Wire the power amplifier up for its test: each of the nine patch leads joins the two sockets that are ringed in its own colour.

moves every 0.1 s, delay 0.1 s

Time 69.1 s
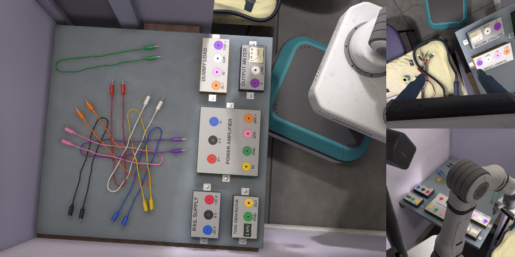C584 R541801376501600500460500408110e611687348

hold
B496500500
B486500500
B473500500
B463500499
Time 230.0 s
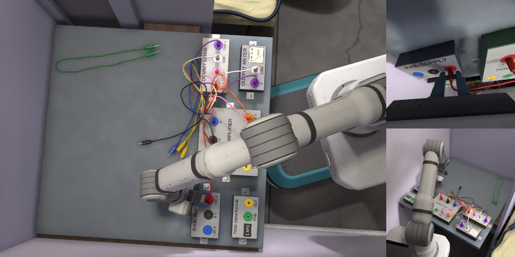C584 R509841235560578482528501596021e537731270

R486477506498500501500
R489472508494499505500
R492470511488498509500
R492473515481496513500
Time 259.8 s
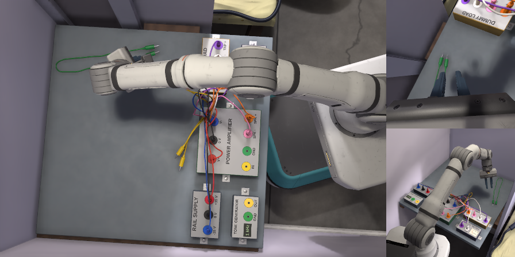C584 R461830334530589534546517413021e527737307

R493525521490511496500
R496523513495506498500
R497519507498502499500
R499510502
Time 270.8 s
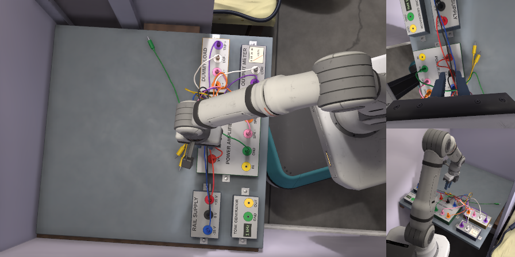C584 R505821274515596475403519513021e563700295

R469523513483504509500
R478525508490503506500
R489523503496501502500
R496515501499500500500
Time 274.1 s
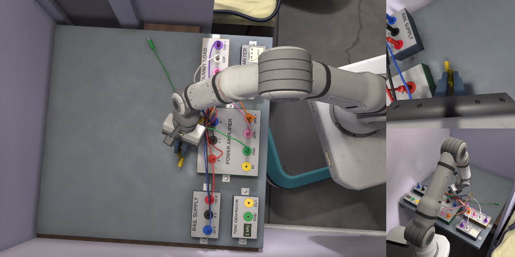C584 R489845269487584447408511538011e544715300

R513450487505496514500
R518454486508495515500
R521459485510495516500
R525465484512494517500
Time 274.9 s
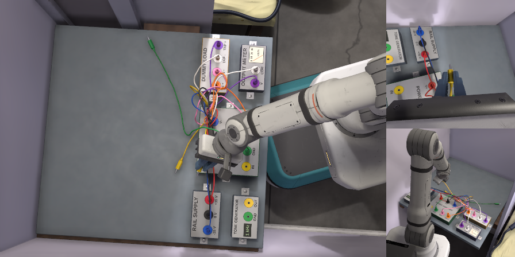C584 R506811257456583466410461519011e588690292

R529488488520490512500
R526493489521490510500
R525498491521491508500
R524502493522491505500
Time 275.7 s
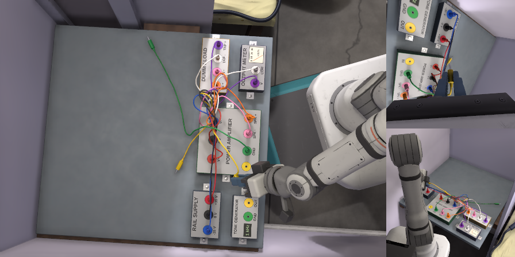C584 R528807250440580503425446462011e604687289

R524523508527494495500
R523532510528494493500
R521538512527495491500
R516540510522497491500
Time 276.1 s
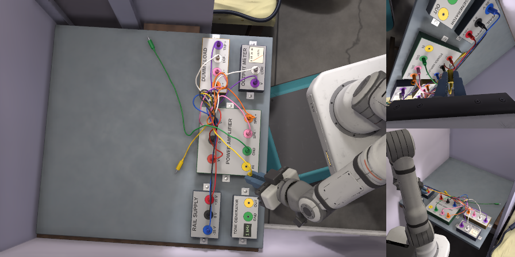C584 R538816253443577529428470437011e597691274

R510538508516498492500
R505530505510499495500
R502523502505500496500
R498516502502500498500
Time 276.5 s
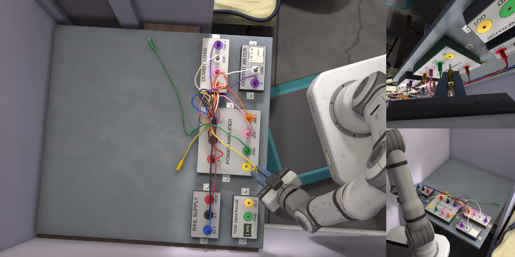C584 R542832257450573547428496430011e587701254

R493512504
R490504506
R490497506
R493496504
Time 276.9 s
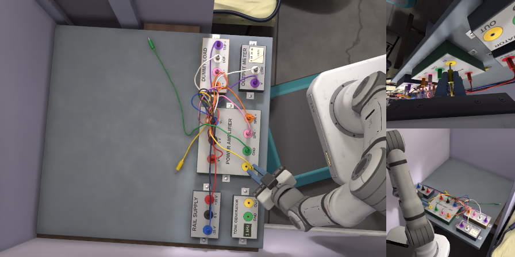C584 R540837258451573549428499430011e582705251

hold
hold
hold
R501503501502500500500
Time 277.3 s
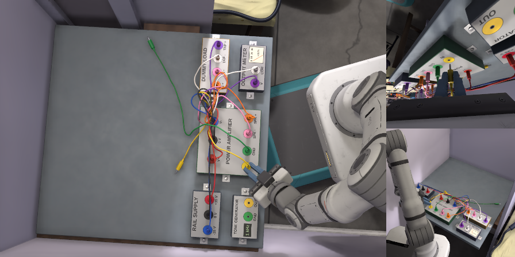C584 R538836259451573548428498430011e582704252

R501507501504500500500
R501507500
R500505500
R500504500
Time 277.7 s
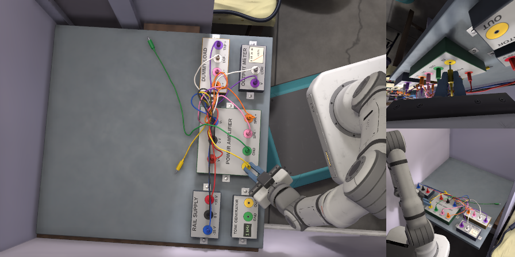C584 R538838259451571551428501430011e580707249

R500504500
hold
hold
hold
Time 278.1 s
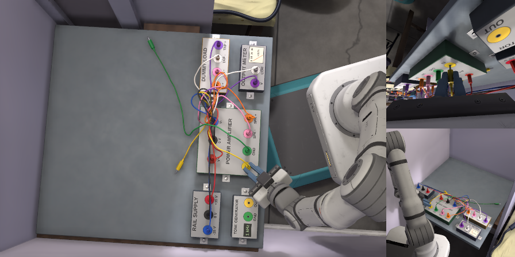C584 R538840259451571551428501430011e580708248

R500503500
R501507500
R501509500
R501510500
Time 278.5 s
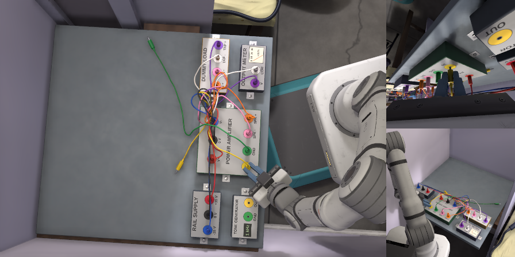C584 R538841259451571551428500430011e579709247

R501510500
R501511501
R501509500
hold
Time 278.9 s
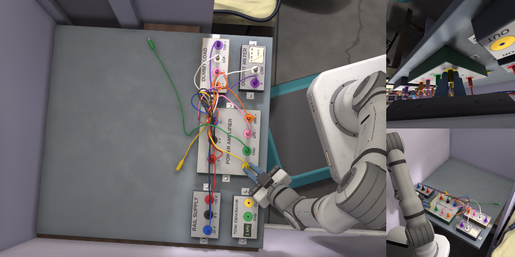C584 R538843259450569552429500430011e578711244

R501504500
R501499501
R501498501
hold
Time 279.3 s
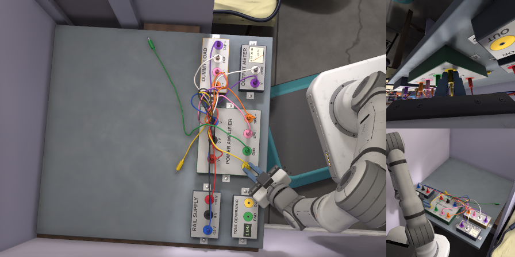C584 R538843259451571551429500430011e578711245

hold
R501500500500500500500
hold
hold
hold
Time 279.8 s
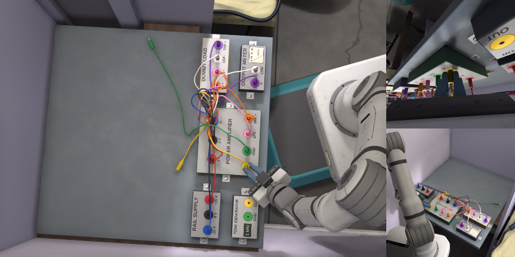C584 R538843259451571550429500430011e578710245

R500500500500500500500
hold
hold
hold
R500500500500500500510
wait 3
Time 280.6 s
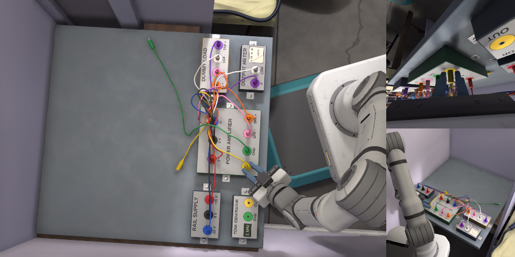C584 R538843259451571550429500430021e578710245

R501498499
R504494497
R508488494
R511483490
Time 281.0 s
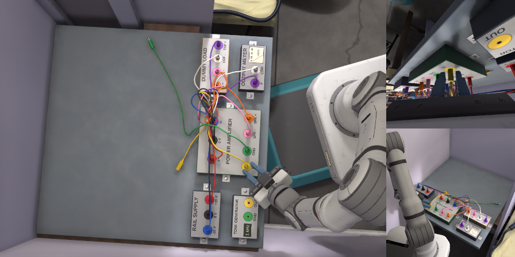C584 R539841258451571550429500430021e579709246

R510479488499501500500
R502474490493502502500
R492471494485503505500
R483474499478505506500
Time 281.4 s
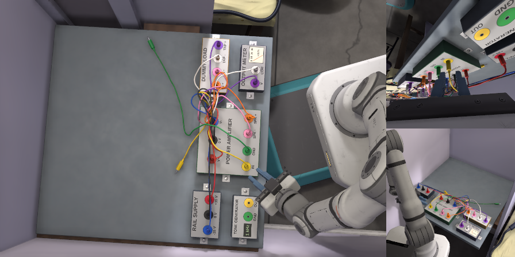C584 R541832254450573546427493431021e586703252

R478478501473508505500
R476483502472509504500
R475486504472510503500
R474489505472511501500
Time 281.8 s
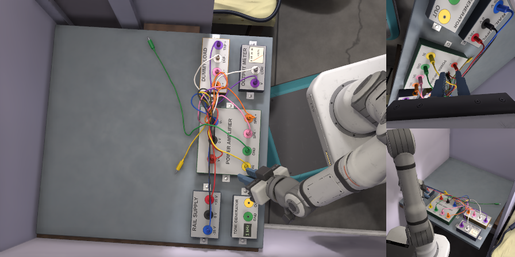C584 R532823254449583521422465449021e591693272

R473490507472512500500
R472492508473513498500
R472495508474513496500
R476497508479510494500
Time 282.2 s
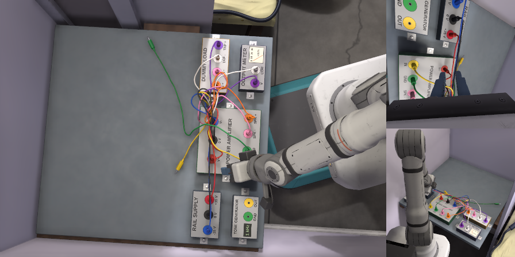C584 R521820257452588495414452482021e592690285

R481499507484507494500
R482498505486506495500
R480500506485507492500
R473503510482509487500
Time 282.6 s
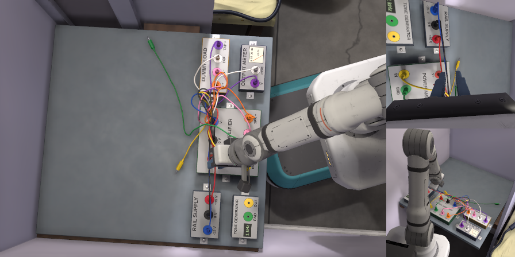C584 R512819260458588478409458504021e587690289

R468507514480509482500
R465511514480507479500
R468516514483505479500
R473522512488503480500
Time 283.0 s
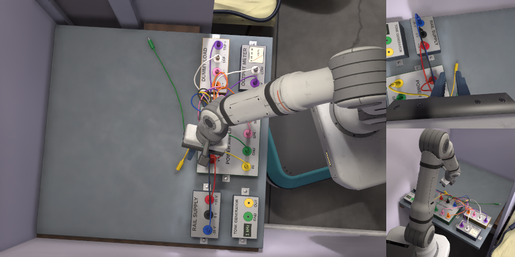C584 R499823265479588457403488523021e571696294

R481524508493502484500
R489523504497501491500
R496516502499500496500
R499507501
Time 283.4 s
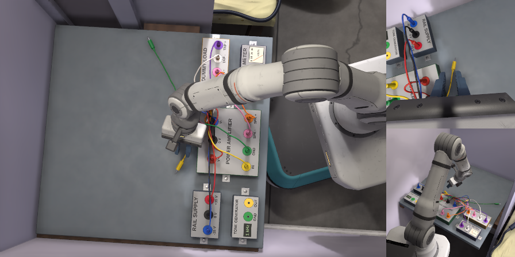C584 R491833268495586449404510526021e552708299

hold
hold
hold
hold
R498506490497501501503
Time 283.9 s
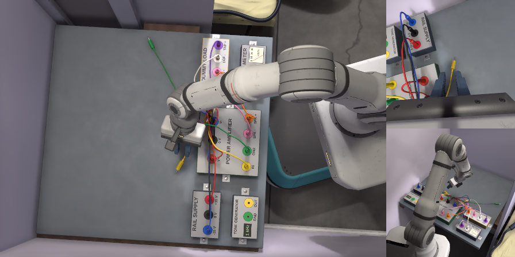C584 R491834268496586449404510525021e550709299

R496513480494502503500
R495522479492502504500
R496528484490503504500
R498531492491503503500
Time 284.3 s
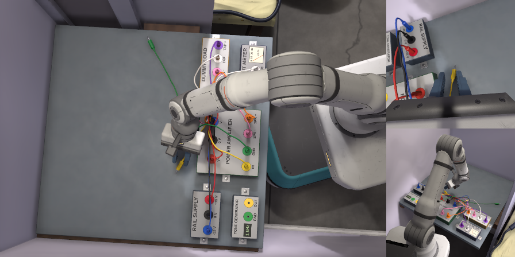C584 R490840261491581442404509527024e546713297

R499529497494502502500
R500523499
R500517499499500501500
R500510500
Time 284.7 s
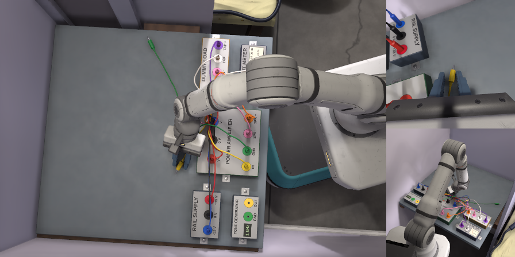C584 R489852260488576436405509529024e537723298

R501505500
R500501500
hold
R500500500500500500476
hold
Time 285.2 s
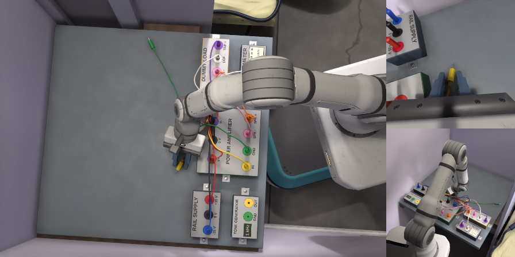C584 R489854259488576436405509528024e535725298

hold
hold
hold
hold
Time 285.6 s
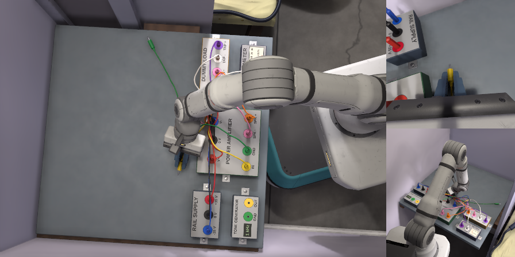C584 R489854259488576436405509529011e535725298

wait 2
R501489500500500501500
R502477499501499503500
R507465497502498506500
R512458493503497508500
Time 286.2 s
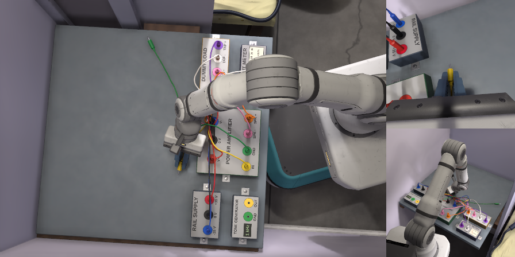C584 R490849259486576436404507528011e538721298

R518454489506495510500
R524455486510493512500
R530459483514490515500
R533464481516488517500
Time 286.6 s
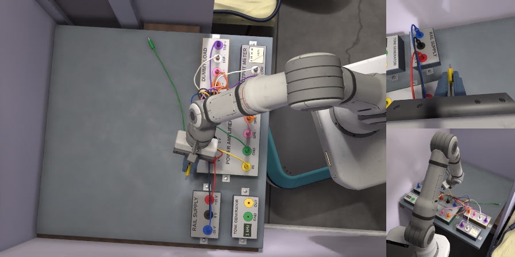C584 R497831255479579442403490521011e556705294

R531473482515487516500
R527481484514488514500
R524486485514488513500
R524487486515488512500
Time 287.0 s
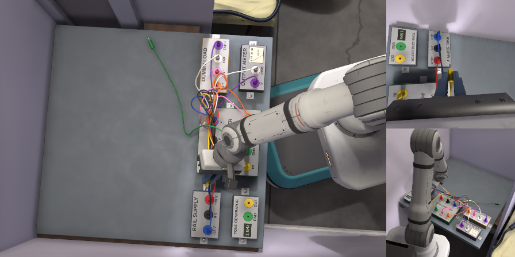C584 R510819248469584456407464499011e579693289

R523489487515488512500
R522491487515487512500
R523493487516486512500
R524495487517485512500
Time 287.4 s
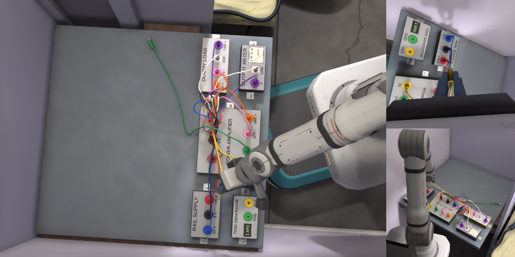C584 R520814243460586468417451472011e592689287

R523497487518485512500
R520499489519486511500
R513500493512491507500
hold
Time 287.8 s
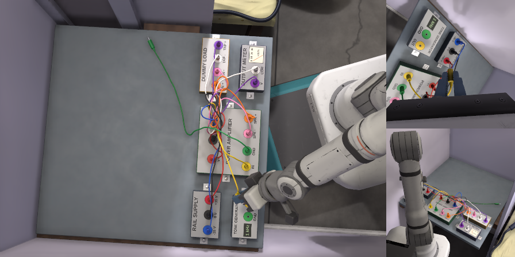C584 R529813238450584481436449443011e599688286

hold
R500500500500500500500
R500500499
hold
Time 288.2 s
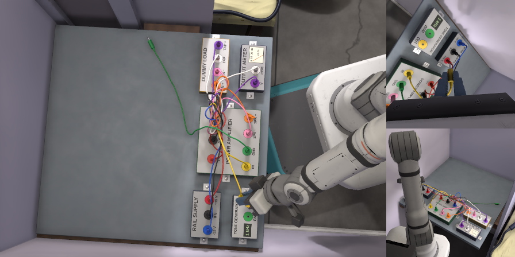C584 R530813237448584483439450439011e600688285

R501500499502499500500
R508502496509494504500
R515505492517488508500
R517509491522486510500
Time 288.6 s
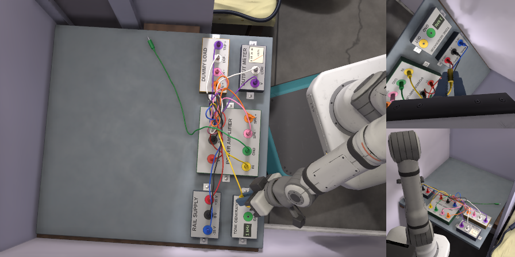C584 R531813237447584485442452434011e600688284

R515513492524486509500
R512519494526486508500
R510526495526488506500
R508533496522491503500
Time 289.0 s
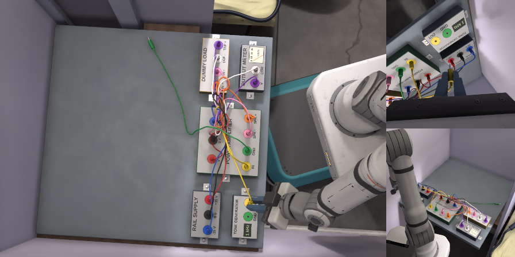C584 R538819234438578501463473411011e598691271

R505536498517494500500
R502531499511497499500
R501523500507499498500
R501512500
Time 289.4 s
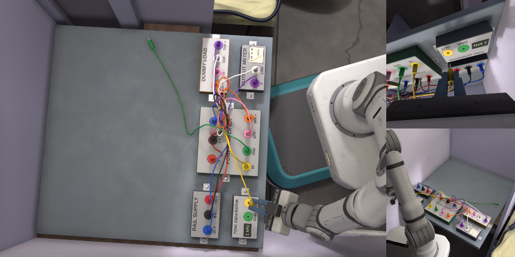C584 R540832233435575515473496404011e591701252

hold
hold
hold
R499505499501500499500
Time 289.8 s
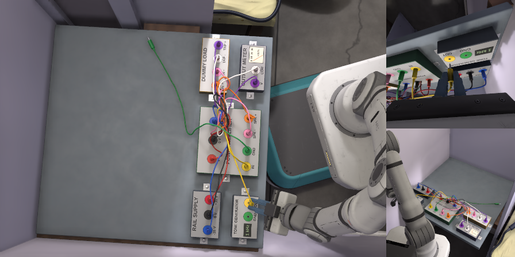C584 R540835233436575517473499404011e590703249

R498509499501500498500
R499509499
R500506500
R501504500
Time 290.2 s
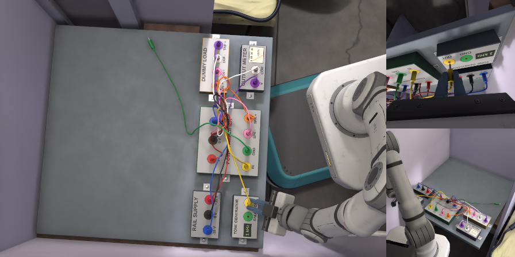C584 R539838233438576518472500404011e588705247

R500503500
R500502500
hold
hold
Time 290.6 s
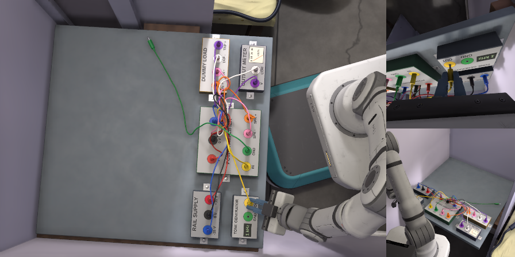C584 R539840233438576518473500404011e588706246

R500503499
R500507499
R499509499
R499509499
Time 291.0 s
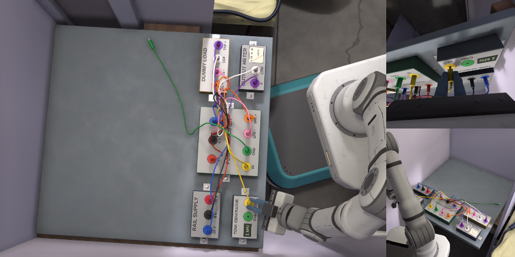C584 R539841233438576518472500404011e587707245

R499510499
R499512499
R499509499
hold
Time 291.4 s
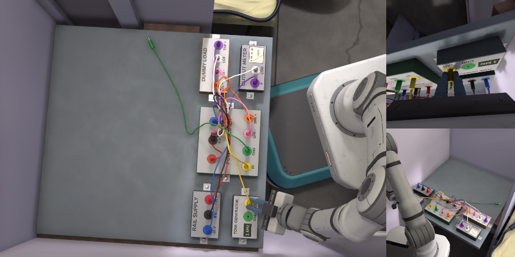C584 R539843233436575519472500404011e586709242

R499504499
R499500499
R500499499
hold
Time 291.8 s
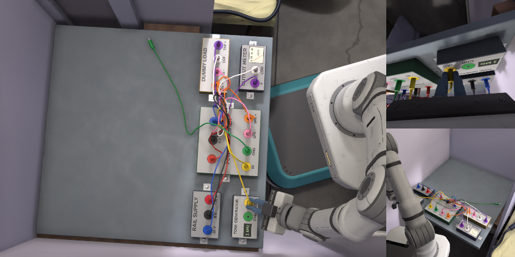C584 R539843233437576518472501404011e586708243

R500499499
hold
R500499499500500500510
hold
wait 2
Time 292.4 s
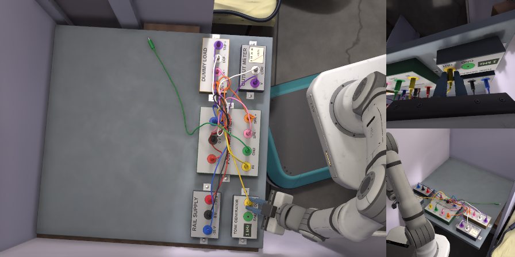C584 R539843233438576518472501404018e586708243

R500499500
R504495499
R508489498
R513483497
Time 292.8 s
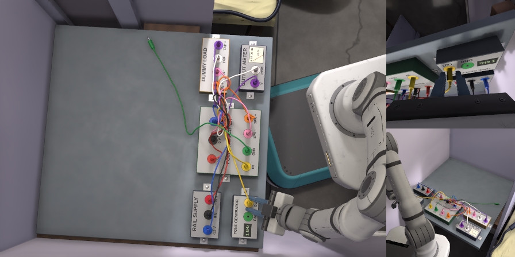C584 R540842233438576518472501404021e587707244

R513479495
R501474493496501502500
R485469494492502503500
R470466503492499503500
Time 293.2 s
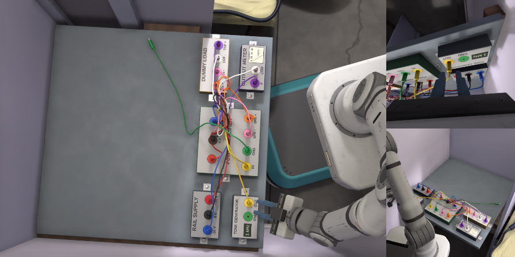C584 R543833230437576517472498404021e593701250

R462466513494494503500
R459472523498488503500
R460478531502484502500
R462483537506482501500
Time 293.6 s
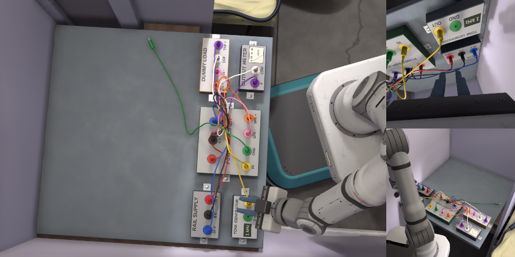C584 R529820235433574505480489403021e593694267

R465487542508481500500
R468491544510480499500
R471493546512480499500
R474495544513481499500
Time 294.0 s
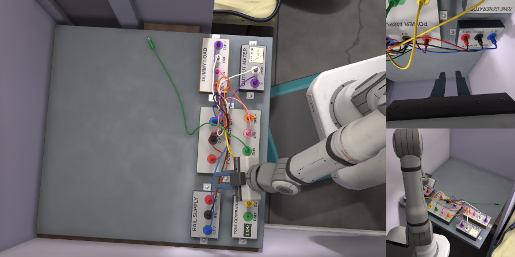C584 R513814252434575494508499400021e591690283

R476497541513482499500
R477499539514482498500
R479500540515482497500
R480501539515483497500
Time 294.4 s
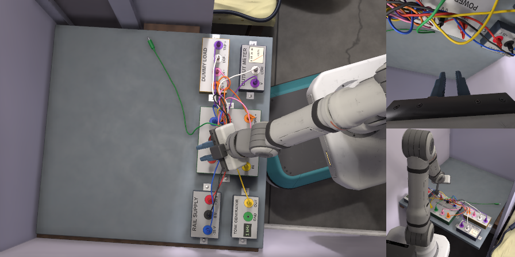C584 R503813270438578490536517408021e589690291

R481502539516483496500
R482503540517483495500
R483504542518482495500
R484504541519481495500
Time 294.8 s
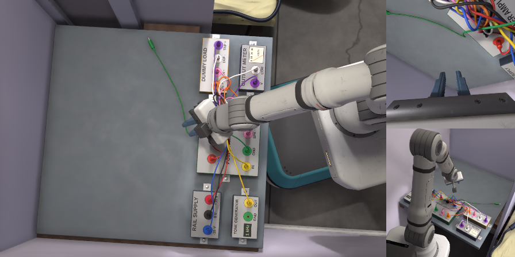C584 R495813286446584494559533427021e584691296

R484504539519480494500
R485504538519481494500
R485504537519482494500
R486504535519483493500
